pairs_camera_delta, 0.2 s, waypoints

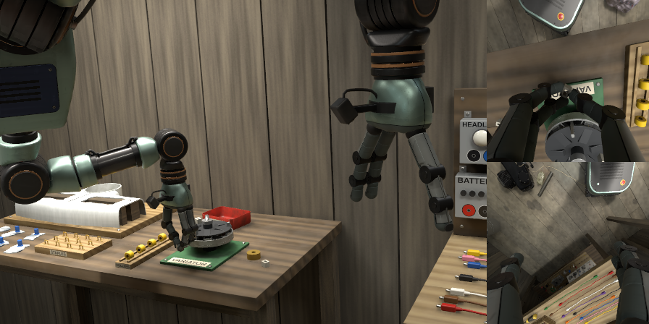R 185 47 695, 7 98 21, -39 -16 91, 126, tips 0 -75 146, 12 74 147, -12 74 147. L -149 189 1376, 7 98 21, -74 -9 67, 2, tips 0 10 145, 12 -13 147, -12 -6 146. Base. Camera 1323, -7 -98 -21

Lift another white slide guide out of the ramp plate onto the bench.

R: position x=+1 y=+0 z=+0 rotation rx=+0.0 ry=+0.0 rz=-0.1 | L: position x=-15 y=+46 z=-27 rotation rx=+1.7 ry=+22.1 rz=+4.7 grip=-2 thumb thumb_x=+0 thumb_y=-6 thumb_z=-2 index index_x=+0 index_y=+6 index_z=-2 middle middle_x=+0 middle_y=+1 middle_z=-1
